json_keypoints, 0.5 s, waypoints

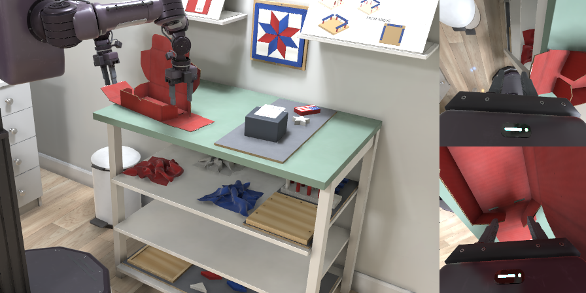R 570 -119 73, 1 -1 -100, 100 -9 1, 62. L 529 285 42, 3 -26 -97, 13 -96 26, 35. Base. Camera -591 -1503 730, 64 64 -42, 72 -69 4
{"right": {"points": [569.3, -118.1, 192.9, 529.6, -115.5, 72.5, 611.1, -123.1, 73.3]}, "left": {"points": [525.3, 315.9, 157.9, 532.0, 258.3, 49.3, 525.1, 311.1, 34.9]}, "base": [0.0, 0.0, 0.000]}

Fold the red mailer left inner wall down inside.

{"right": {"points": [568.6, -117.9, 186.8, 527.1, -115.2, 66.9, 609.2, -122.3, 66.6]}, "left": {"points": [528.5, 314.2, 156.7, 535.4, 262.8, 45.0, 528.0, 316.2, 33.6]}, "base": [0.0, 0.1, 0.000]}
